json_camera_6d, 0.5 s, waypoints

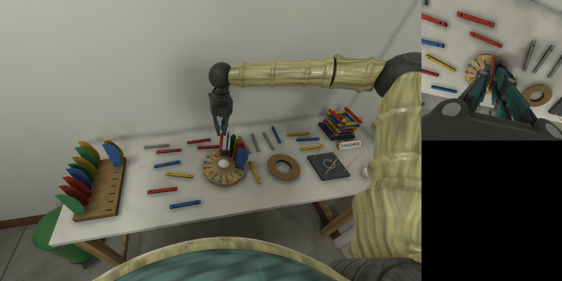R 42 -48 807, 3 74 67, 99 -13 11, 12. Base. Camera 729, 0 -69 -73
{"arm": {"position": [0.042, -0.048, 0.807], "rotation": [-0.168, -0.654, 0.738, 0.985, -0.132, 0.107], "gripper": 0.012}, "base": [0.000, 0.000, 0.000]}

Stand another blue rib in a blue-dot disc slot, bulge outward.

{"arm": {"position": [0.011, -0.073, 0.773], "rotation": [-0.059, -0.664, 0.745, 0.998, -0.057, 0.028], "gripper": 0.012}, "base": [0.000, 0.000, 0.000]}
